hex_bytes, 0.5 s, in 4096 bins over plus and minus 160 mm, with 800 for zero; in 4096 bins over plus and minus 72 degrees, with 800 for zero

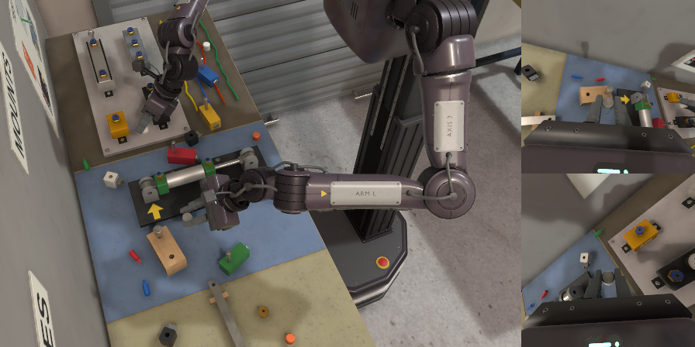R -303 1072 920, -56 81 -20, 12 31 94, 22. L -153 1021 613, -76 65 3, -24 -32 91, 21. Base. Camera 1189, 0 81 58, 100 -1 0

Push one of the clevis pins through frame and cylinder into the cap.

343A235278EF5C8B17FFF3FF94D60576171A43CFFF800800800
